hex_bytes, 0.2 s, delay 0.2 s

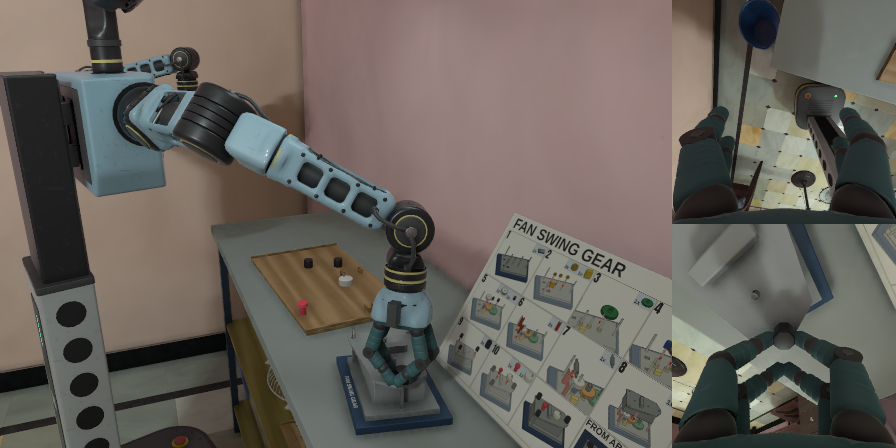R 85 461 694, -5 99 -12, 91 0 -41, 16, tips 19 -16 130, 19 16 131, -19 5 127, -19 -6 126. L -429 257 1628, 0 100 0, 57 0 -82, 112, tips 19 66 131, 19 -66 131, -19 -66 131, -19 66 131. Base. Camera 555, 0 31 95, 100 1 0

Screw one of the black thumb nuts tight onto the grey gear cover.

8127A57FE8B57FCD1FFE1800800800800800800800800800800800800800800800800800800000800800800800800800800800800800800800800800800
